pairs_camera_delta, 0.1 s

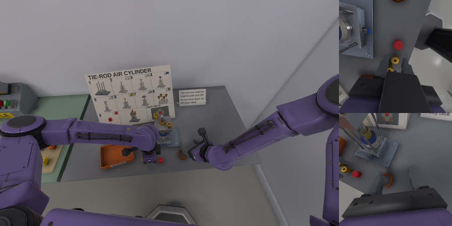R 97 157 679, -39 1 92, 82 -45 35, 65. L -83 213 657, 0 63 78, 9 78 -62, 38. Base. Head 6 51. Camera 684, 0 -62 -78

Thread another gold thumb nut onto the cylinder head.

R: position x=+0 y=+0 z=+0 | L: position x=+0 y=+4 z=+6 rotation rx=+0.0 ry=+0.0 rz=-0.1 | base forward=+0 left=+0 turn_left=+0.0
